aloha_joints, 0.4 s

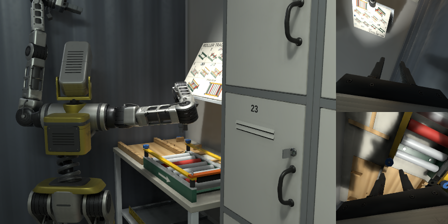R joints 74 111 -55 118 -78 105 126, 244 -482 166, 1 -5 -100, -90 43 -3, 38. L joints 168 -7 128 20 113 103 162, 312 44 757, 40 -87 -28, 88 45 -13, 41. Torso joints 357. Camera -1574 -544 551, 98 8 -16, 7 -100 -1
[2.933, -0.129, 2.228, 0.341, 1.964, 1.791, 2.829, 0.37, 1.284, 1.935, -0.957, 2.067, -1.365, 1.824, 2.197, 0.35, 0.357]

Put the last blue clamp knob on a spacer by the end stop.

[2.933, -0.128, 2.228, 0.340, 1.964, 1.791, 2.830, 0.37, 1.226, 1.688, -0.852, 2.121, -1.458, 1.922, 2.168, 0.35, 0.357]
